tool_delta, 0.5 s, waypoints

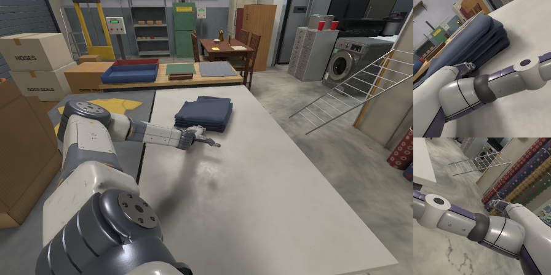R 523 458 -56, 16 95 27, 48 -31 82, 96, tips 122 1 32, 26 132 109, 4 139 114, -16 133 108, -36 119 90. L -36 558 725, 8 94 34, -21 35 -91, 96, tips 122 -2 32, 25 -133 108, 8 -136 116, -15 -134 108, -35 -118 91. Base. Head 54 36. Camera 539, 0 58 81, 100 0 0

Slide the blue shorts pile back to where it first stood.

R500501500t500500499i500500500m500500500r500500500l500499501 L499474512499500500500t500501500i500500499m500501501r500501501l500499501 B500500500 E500500
